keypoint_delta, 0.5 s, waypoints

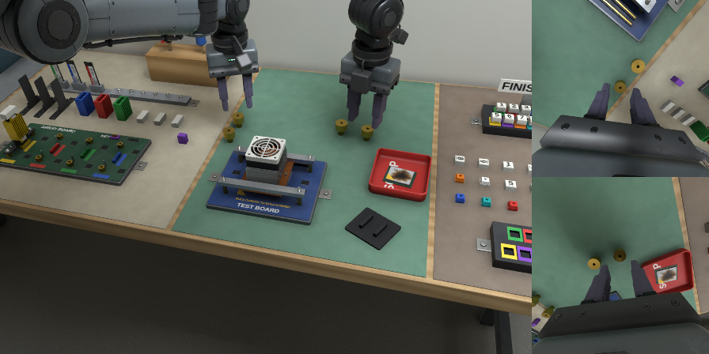R 160 543 758, 0 100 0, 84 0 -55, 38. L -91 542 831, 0 100 -1, -99 0 -15, 38. Base. Camera 608, -4 67 74, 100 6 0

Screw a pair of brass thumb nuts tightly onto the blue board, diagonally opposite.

R509508511497500495504500506 L499509502503501492498501512
